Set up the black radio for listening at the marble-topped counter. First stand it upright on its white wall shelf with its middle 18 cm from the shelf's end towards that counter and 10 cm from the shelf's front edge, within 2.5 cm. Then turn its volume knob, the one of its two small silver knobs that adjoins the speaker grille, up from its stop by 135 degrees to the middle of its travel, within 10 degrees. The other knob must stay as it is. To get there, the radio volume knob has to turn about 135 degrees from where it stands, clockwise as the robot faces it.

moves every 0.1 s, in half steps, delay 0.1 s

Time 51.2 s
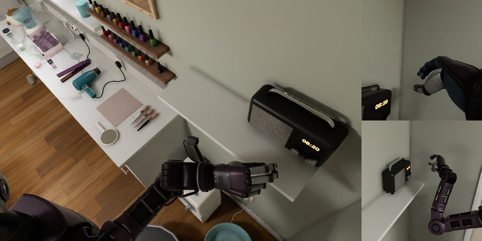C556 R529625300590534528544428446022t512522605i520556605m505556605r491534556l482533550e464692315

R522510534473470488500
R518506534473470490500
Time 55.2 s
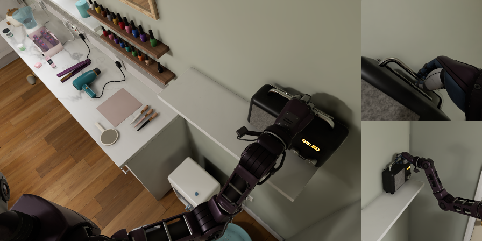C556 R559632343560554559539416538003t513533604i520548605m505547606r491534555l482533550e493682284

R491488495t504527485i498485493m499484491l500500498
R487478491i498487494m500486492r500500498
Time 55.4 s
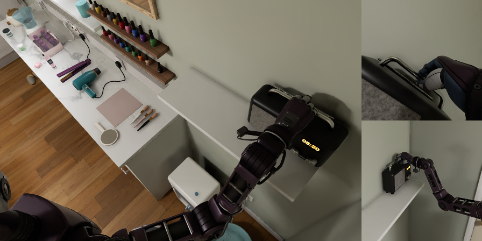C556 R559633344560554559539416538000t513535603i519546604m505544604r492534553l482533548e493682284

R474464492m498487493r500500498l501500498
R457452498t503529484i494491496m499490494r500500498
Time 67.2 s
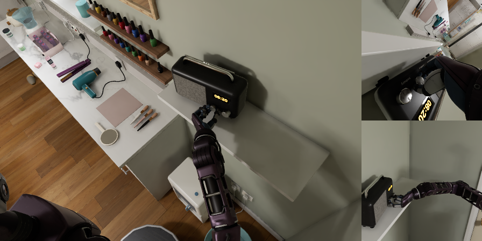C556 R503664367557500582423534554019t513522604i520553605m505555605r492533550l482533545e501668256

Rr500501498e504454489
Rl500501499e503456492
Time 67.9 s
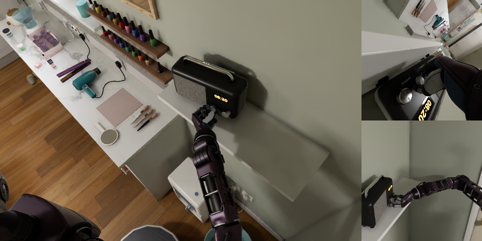C556 R503664367557500582423534554019t513523604i520553605m505555605r492535547l482535543e502658254

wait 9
R496498500503500503500
R496498502506500508500
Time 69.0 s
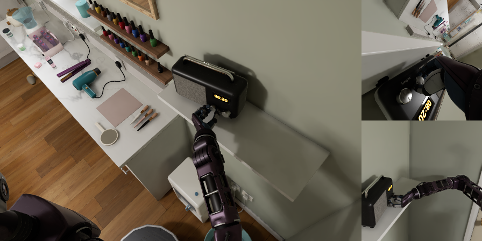C556 R503663367557500582423534554019t513523604i520553605m505555605r492535547l482535543e502658254

R496500502513500518500
R496498500518500525500e500494491
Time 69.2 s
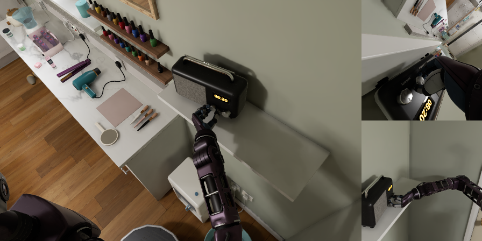C556 R503664367557500582422530555019t513523604i520553605m505555605r492535547l482535543e502658254

R496498502524498533500t501519494i498492497m500489496r500501500e499496489
R496498502529498539500t502517495i499493498m500490496e498520492
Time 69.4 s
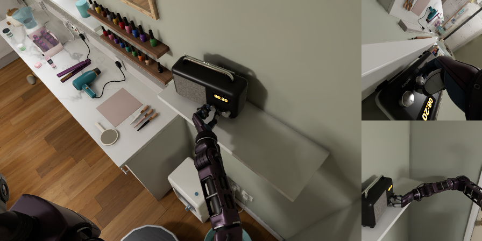C556 R503663368557500582419515557019t511523604i520553605m505555605r492535547l482535543e502658253

R496498500532500545500t503519494i498492498m500489496e499520494
R496498500532500545500t504522493i498491497m500487495
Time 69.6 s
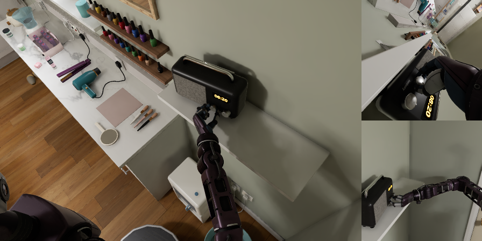C556 R503664367557500582418502557019t511523604i520553605m505555605r492536547l482535543e502660253

R496496502533500548500t504519494i498492497m500488495
R496498502535498552500t502518495m499489496
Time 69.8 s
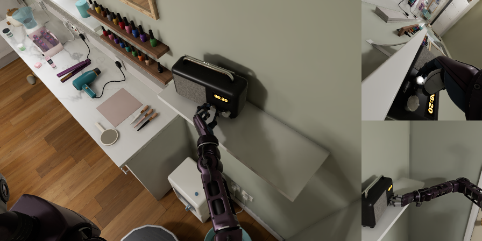C556 R503664368557500582420480556019t512522604i520553605m506555605r492536547l482535543e501667252

R497498499532500545500t502519494i499493498
R497498499530500541500t503521493i499492497m499488495
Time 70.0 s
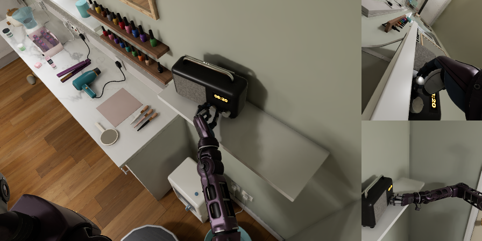C556 R503664368557500582424462553019t512523604i520553605m505555606r492536547l482535543e500677253

R498498501530500541500t504523492i499490497m500487495
R498498501529502539500t504524491m500486494
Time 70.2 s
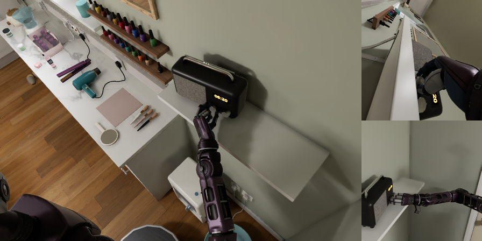C556 R503664368556500583430446548019t512523604i520553605m505555606r492536547l482535543e496687255

R497498499528502538500
R498498501527500538500
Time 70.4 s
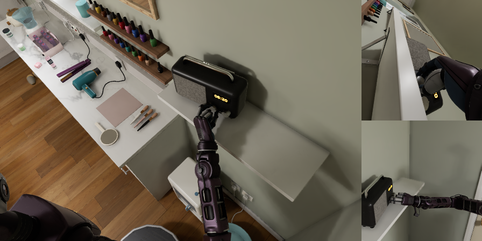C556 R503663368557500582437436544018t512523604i521553605m505555606r492536547l482535543e494691256

R498498501526500537500e450572530
R497500499525502535500
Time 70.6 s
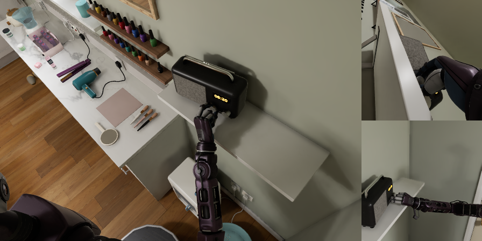C556 R503663368557500582448423536018t512524604i521553605m506555606r492536547l482535543e487703260

R500500500525502535500
R500500500525500535500i497489496
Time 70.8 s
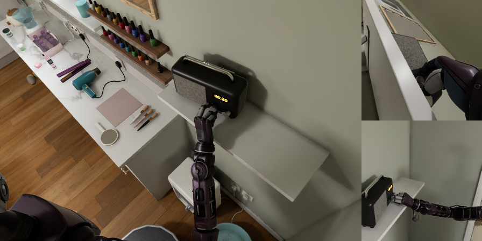C556 R503663368557500582458414529018t512524604i521554605m506556606r492536547l482535543e481709263

R497498499524500533500
R498500501524500533500
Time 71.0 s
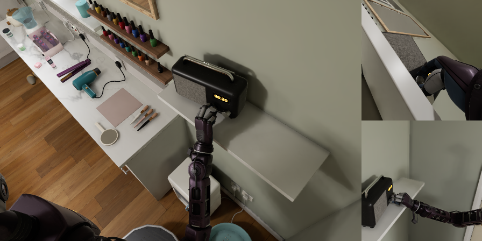C556 R503663367557500582465409524018t513524604i520554605m505556606r492536547l482535543e478712265

R500500500522500534500
R498500501522500534500e448528535
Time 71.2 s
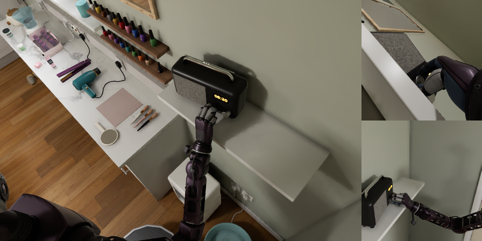C556 R503663368557500582479403514018t513524604i520555605m505556606r492536547l482535543e469719272

R500500500521500532500
R500500500523500531500
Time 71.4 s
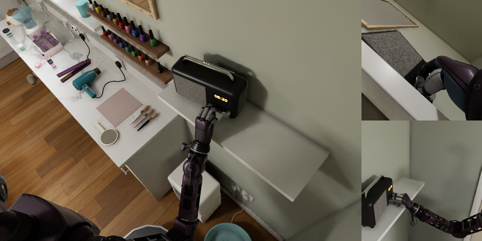C556 R503663368557500582489401507018t513524604i520554605m505556606r492536547l482535543e464721275

R500500500521502532500
R498500501521502532500e457512531
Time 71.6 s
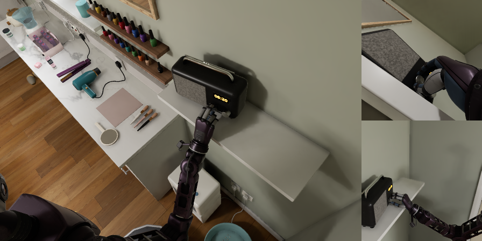C556 R503663367557499582498400501018t514524604i520555605m505556606r492536547l482535543e461722277

R500500500521500532500e471506522
R500500500521500532500e478502519
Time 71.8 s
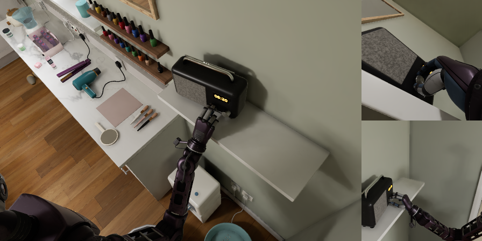C556 R503663367557500582508401494018t514525604i520555605m505556606r492536547l482535543e456723280

R500500500521500532500e487500515
R498500501521500532500t501521492i498486495m499484493e492498512
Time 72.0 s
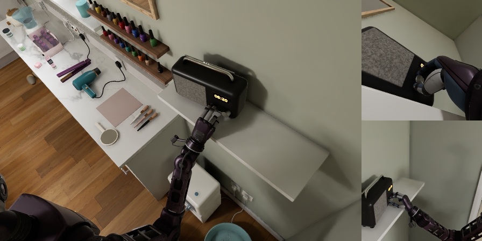C556 R503663367557500582519403487018t514525604i520555605m505556606r492536547l482535543e454724282

R500500500520500528500e500498509
R500500500515500524500e505496506
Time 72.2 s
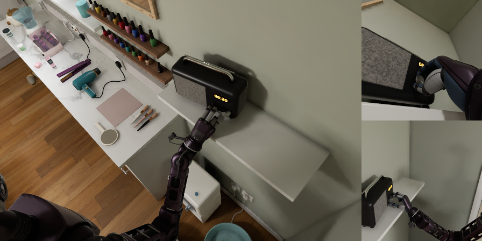C556 R503663367557500582529407480018t514524604i521555605m505556606r492536547l482535543e453724284

R500500500512500516500e510496502
R498500501507500510500
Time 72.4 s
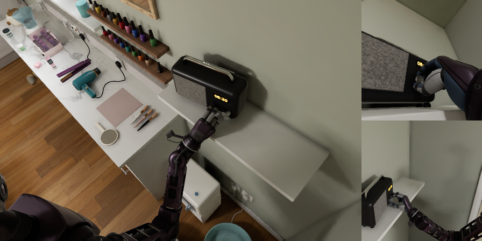C556 R503663367557500582537411474018t515524604i521555605m505555606r492536547l482535543e453723285

R498500501503500505500
Re507498497
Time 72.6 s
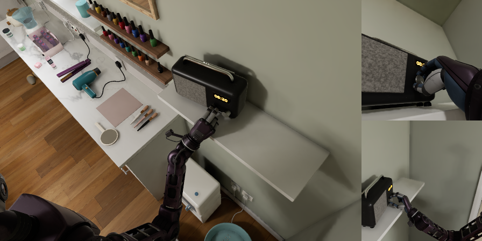C556 R503663367558500582539412472018t515524604i521555605m505555606r492536547l482535543e453723285

hold
hold
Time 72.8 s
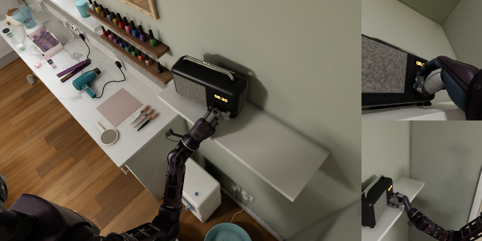C556 R503663367558500582539412472018t515524604i521555605m505555606r492536547l482535543e453723285

R500500500495498494500
R498500501491498486500t499521492i497487496
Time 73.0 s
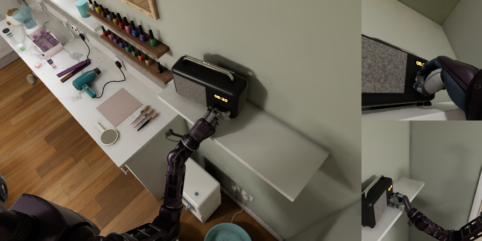C556 R503663367558500582539412472018t515524604i521554605m505555606r492536547l482535543e454723285

R498500501488500484500
R498500501488500484500
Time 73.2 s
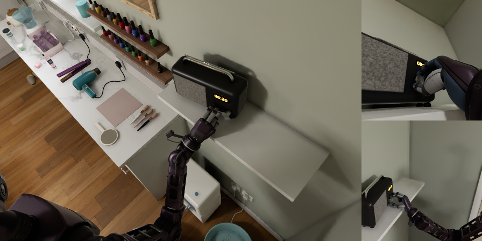C556 R503663367557499582533409476018t515524604i520555605m505555606r492536547l482535543e456723283

R498500501490500489500
hold
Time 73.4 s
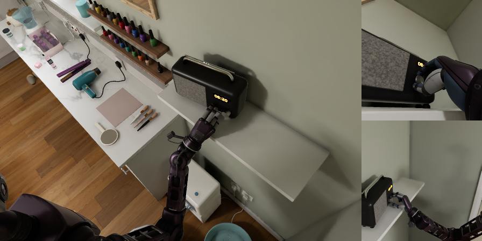C556 R503663367557500582530407479018t515524604i520555605m505555606r492536547l482535543e457722282

hold
Rt498516495i499490497m500489496
Rt499506499i500497499m500496499
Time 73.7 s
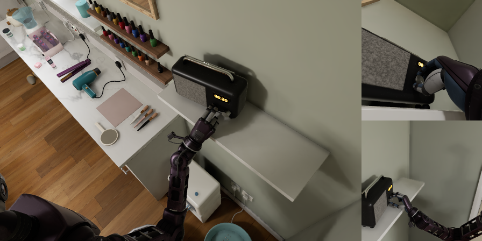C556 R503663367558500582529407479018t515524604i520555606m505555606r492536547l482535543e458722282

R497500499t500499500i500501500m500501500
Rt500497500i499503500m500503500
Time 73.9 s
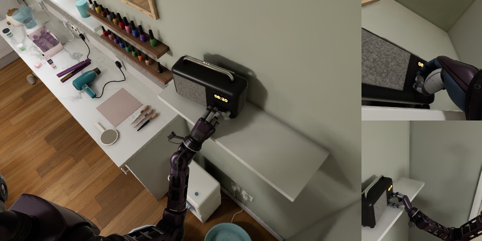C556 R503663367558500582529407479019t515524604i521555606m505555606r492536547l482535543e458722282

Rt500495500i499504500m500505500
Rt498494500i499505499m500505499r500499504l500500502
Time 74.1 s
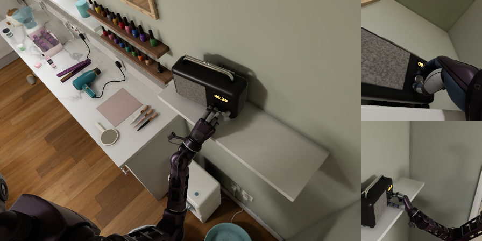C556 R503664367558500582529407480023t516523604i521558606m505558606r492536547l482535543e458722281

Rt498496500r500499503l500499503
Rt498498500i500502500m500501499r500498506l500498505
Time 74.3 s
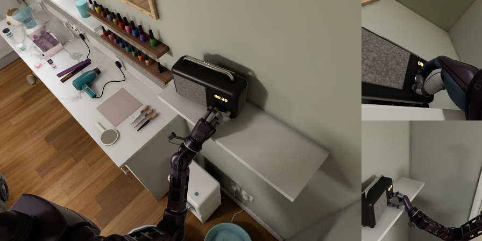C556 R503664367558500582529406480029t515519604i520560605m505560606r492536548l482535543e458722281

Rt498499500i500500501r500500503l500499503
Ri500499500r500500503
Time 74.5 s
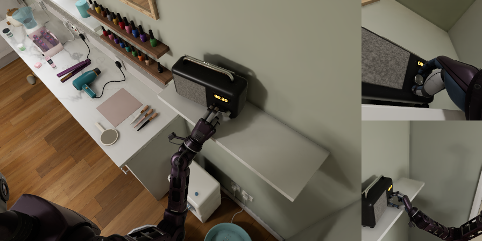C556 R503664367557500582529406480032t514518604i520563605m505562605r492534552l482533547e458722281

R495498498m501500500r500500502l501500501
R488498488
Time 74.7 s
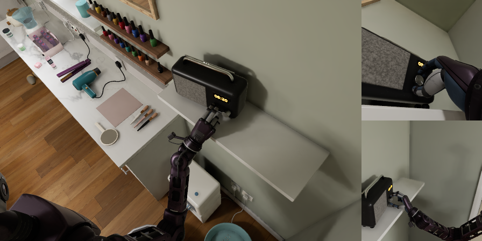C556 R503663367557500582529406480032t513517604i520562605m505562605r492535553l482533547e458722281

R479500474l500500501
R466500454r500500501l500500501
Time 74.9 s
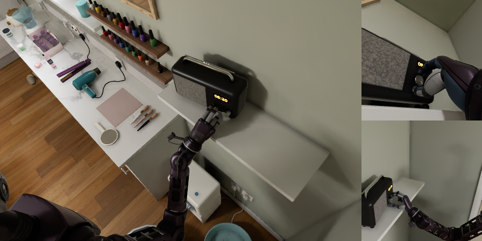C556 R502663366557500582529406480032t513517604i520561605m506562605r492534554l482533548e457723279

R457498441l500500502
R459498444e493516451
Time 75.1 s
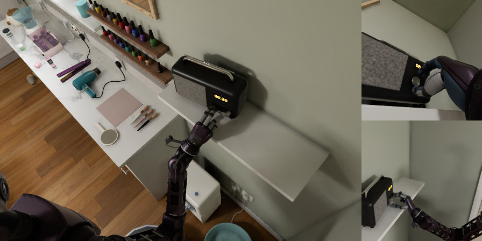C556 R499664361557500582529406480032t513517604i520561605m506562605r492534555l482533549e456725274

R469498461e496510462
R483500482
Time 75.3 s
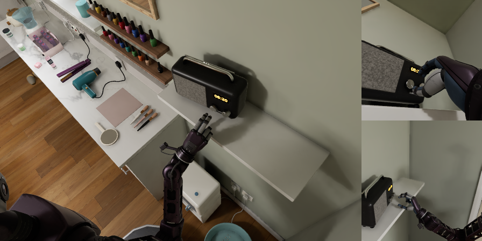C556 R496663356557500582529406480032t513517604i520561605m506562605r492534555l482533550e456726272

hold
hold
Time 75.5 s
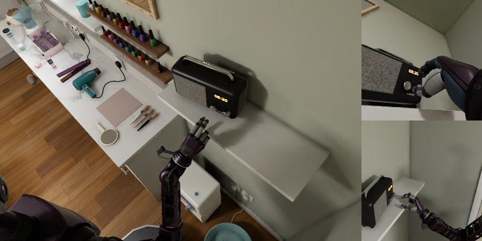C556 R494663354557500582529406480032t513517604i520561605m506562605r492534555l482533550e455726269

hold
hold
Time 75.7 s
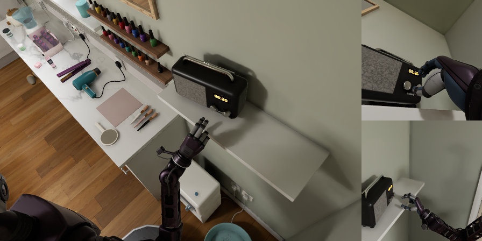C556 R494664354557500582529406480032t513517604i520561605m506562605r492534555l482533550e455726269

hold
hold
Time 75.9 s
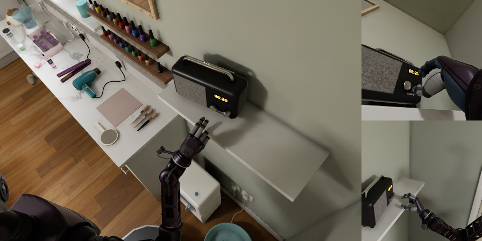C556 R494663354557500582529406480032t513517604i520561605m506562605r492534555l482533550e455726270

hold
hold
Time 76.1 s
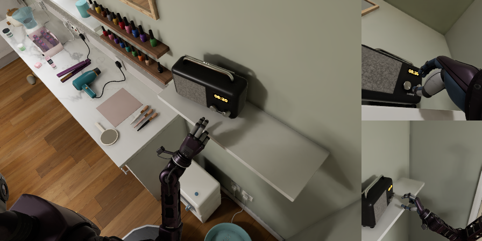C556 R494663354557500582529406480032t513517604i520561605m506562605r492534555l482533550e455726270

hold
hold
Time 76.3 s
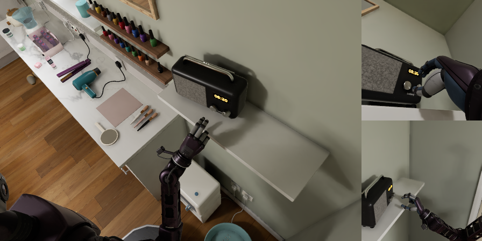C556 R494663354557500582529406480032t513517604i520561605m506562605r492534555l482533550e455726270

hold
hold
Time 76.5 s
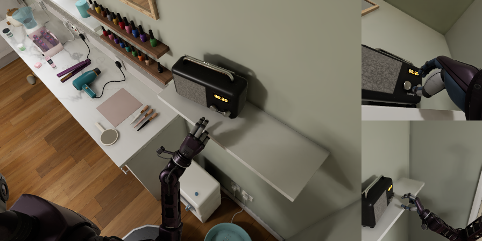C556 R494663354557500582529406480032t513517604i520561605m506562605r492534555l482533550e455726270

done
